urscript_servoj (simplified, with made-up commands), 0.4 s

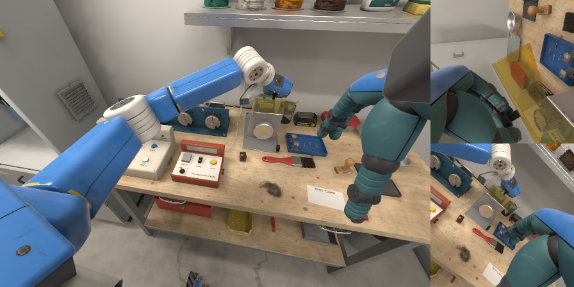R joints 133 77 -64 142 -63 92 -83, 293 -93 1336, 0 0 -100, 100 0 0, 96, tips 15 -12 123, 21 106 124, 4 106 125. L joints 76 30 -51 76 60 -49 -44, 745 -56 1182, 75 4 -67, -5 100 0, 12, tips 16 -30 124, 21 -59 125, 4 -54 125. Torso joints 699. Base. Camera 135 19 1492, 69 17 -70, 24 -97 0
right: servoj([2.3168, 1.3513, -1.1102, 2.4820, -1.1009, 1.6138, -1.4482])
right: rq_move(0)
right: set_thumb([0.015, -0.012, 0.123])
right: set_index([0.021, 0.106, 0.124])
right: set_middle([0.004, 0.106, 0.125])
left: servoj([1.3181, 0.5183, -0.8952, 1.3265, 1.0507, -0.8539, -0.7737])
left: rq_move(224)
left: set_thumb([0.016, -0.030, 0.124])
left: set_index([0.021, -0.059, 0.125])
left: set_middle([0.004, -0.054, 0.125])
set_torso([0.699])
set_base([0.000, 0.000, 0.0000])

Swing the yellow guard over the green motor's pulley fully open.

right: servoj([2.3147, 1.3504, -1.1120, 2.4805, -1.1037, 1.6133, -1.4499])
left: servoj([1.3154, 0.5225, -0.8951, 1.3408, 1.0434, -0.8588, -0.7619])
left: rq_move(172)
left: set_thumb([0.015, -0.024, 0.124])
left: set_index([0.021, -0.070, 0.125])
left: set_middle([0.004, -0.069, 0.125])
set_base([0.000, 0.000, -0.0001])
